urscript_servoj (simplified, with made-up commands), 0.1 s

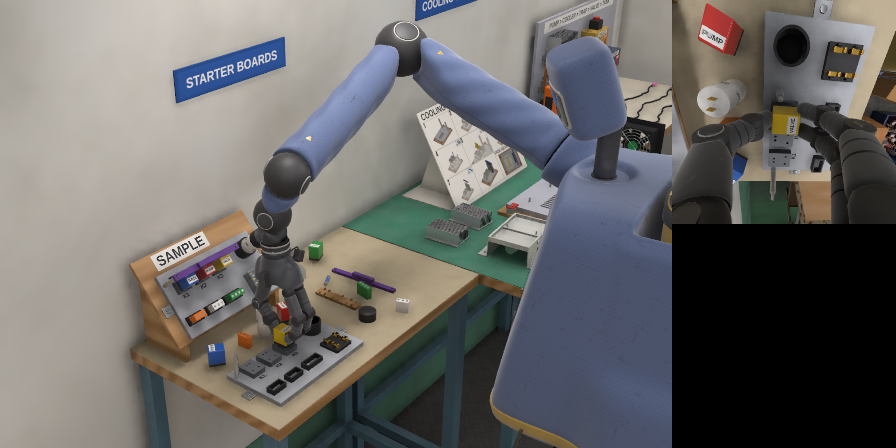R joints 117 0 -111 103 -62 25 16, 620 201 62, -6 1 -100, -100 5 6, 27, tips 0 -24 175, 15 26 177, -15 26 177. Torso joints 581. Camera -343 1392 1069, 51 -74 -45, -83 -56 -1
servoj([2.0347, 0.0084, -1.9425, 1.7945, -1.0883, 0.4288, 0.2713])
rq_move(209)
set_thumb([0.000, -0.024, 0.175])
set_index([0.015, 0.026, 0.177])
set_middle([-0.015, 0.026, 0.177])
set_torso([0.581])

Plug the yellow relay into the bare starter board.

servoj([2.0173, 0.0033, -1.9531, 1.7935, -1.0824, 0.4108, 0.2729])
rq_move(234)
set_thumb([0.000, 0.011, 0.158])
set_index([0.015, -0.002, 0.167])
set_middle([-0.015, -0.002, 0.167])
